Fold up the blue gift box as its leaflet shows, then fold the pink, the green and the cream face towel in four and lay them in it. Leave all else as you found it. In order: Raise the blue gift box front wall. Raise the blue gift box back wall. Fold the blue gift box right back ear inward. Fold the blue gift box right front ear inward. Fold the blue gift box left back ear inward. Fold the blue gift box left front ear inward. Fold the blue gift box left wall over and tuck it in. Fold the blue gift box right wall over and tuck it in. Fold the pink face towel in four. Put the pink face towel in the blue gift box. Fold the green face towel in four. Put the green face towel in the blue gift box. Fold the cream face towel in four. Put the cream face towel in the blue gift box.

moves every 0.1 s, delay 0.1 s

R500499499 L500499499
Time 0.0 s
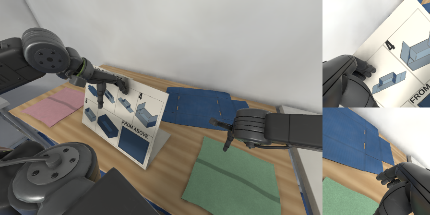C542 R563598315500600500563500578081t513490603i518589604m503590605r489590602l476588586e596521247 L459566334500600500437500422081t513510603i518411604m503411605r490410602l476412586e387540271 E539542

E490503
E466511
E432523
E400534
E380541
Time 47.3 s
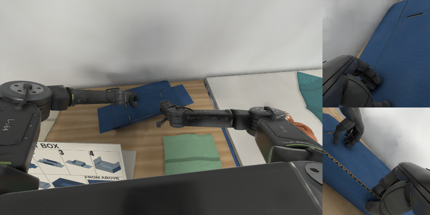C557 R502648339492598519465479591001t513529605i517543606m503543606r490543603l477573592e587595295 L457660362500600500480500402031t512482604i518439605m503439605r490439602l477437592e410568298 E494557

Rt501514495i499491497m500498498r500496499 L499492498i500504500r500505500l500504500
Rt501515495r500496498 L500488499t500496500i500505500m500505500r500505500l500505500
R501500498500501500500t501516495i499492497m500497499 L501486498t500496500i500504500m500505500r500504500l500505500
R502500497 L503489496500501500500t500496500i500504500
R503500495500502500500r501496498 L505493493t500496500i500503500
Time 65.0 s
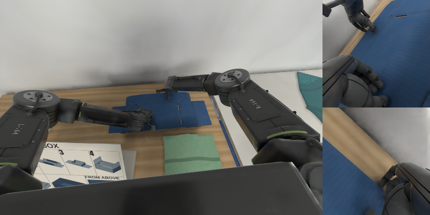C557 R510663378501599489491511599027t513513591i513568592m505537563r492534555l482533550e558574316 L483659330500600500471500404013t513474605i518448605m503447605r490447602l477445592e412576296 E494557

R501497498497500499500i500496500
R500497498497500499500i500495499 Li500497501
R500497498
Ri500494498
R500499498499500500500i501494498
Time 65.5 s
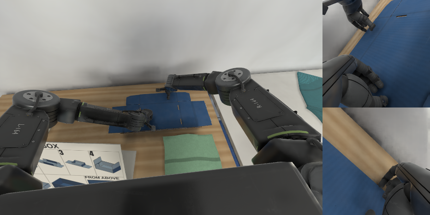C557 R510662377502599485491515599027t513513591i513568593m505537563r492534555l482533550e557574316 L483659330500600500471500404013t513474605i518448606m503447605r490447602l477445592e412576296 E494557

Ri501493498 Lt499502500
Ri501493498
Ri501493497
R499499498498500500500
R499497498496500500500i501493497
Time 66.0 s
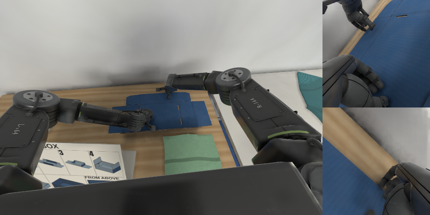C557 R510661377502599485491516598027t513513591i513567592m505537563r492534555l482533550e557574316 L483659330500600500471500404014t512474604i518449605m503447605r490447602l477445592e412576296 E494557

R499495499493500499500i501493498
R499494499490500499500 Li500495500
R499493499489500499500i501493498 Lt500500501
R499493498488500499500i501493498 Li500495501
R500492499488500499500i500500501
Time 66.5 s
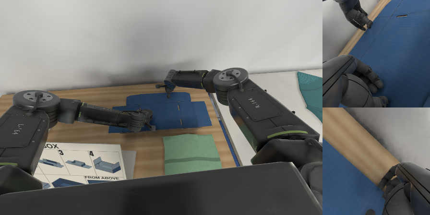C557 R510660377502597474492526596024t513513590i514562590m505537563r492534555l482533550e555574316 L483659330500600500471500404014t512474604i518447605m503447605r490447602l477445592e412576296 E494557

R500492500488500499500i499504502
R500491500488500499500i499505502 Li500499500
R500490499488500499500 Lt500501500
R500489498489499499500i500502500 Li500499500
R500489497490499499500
